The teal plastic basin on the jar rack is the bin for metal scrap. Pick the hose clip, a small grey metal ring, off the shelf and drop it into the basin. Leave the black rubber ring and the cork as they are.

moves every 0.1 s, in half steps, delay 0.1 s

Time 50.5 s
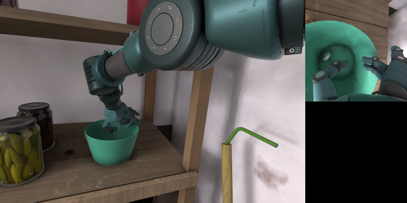C515 R471572414513584552587465535034t500472629i535592637m512523630r488525631l465594636

Ri500506495m500502500l500504497
Ri500504496m500501500
hold
R499498499l500502498
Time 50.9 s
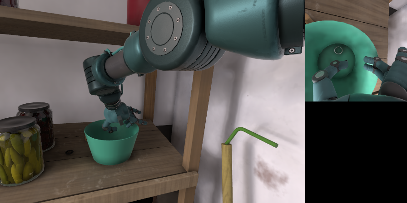C515 R471572414513585552587465535036t500471628i535601630m512526631r488526631l465600631

R493490496
R484478493499498501500l500501499
R471470486496498504500
R459466479494498509500
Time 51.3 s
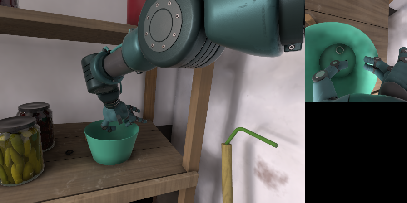C515 R469570413513585552587465535037t500471628i535602629m512526631r488526631l465602630

R444468468496498510500
R436472466499498513500
R430482460500496511500
R431488461502496513500
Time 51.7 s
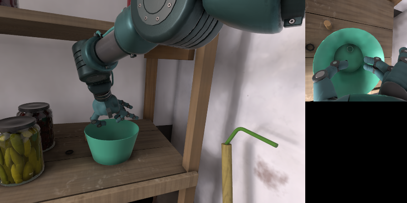C515 R460564408507586550588471537037t500471628i535602629m512526631r488526631l465602629

R426494459504496513500
R431500461506496514500
R440510464506496511500
R454510475506498508500
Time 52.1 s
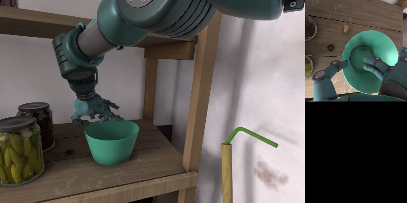C515 R444562399497585552590479539037t500471628i535602629m512526631r488526631l465602629

R467512479506498506500
R479508488504498504500
hold
R496502499
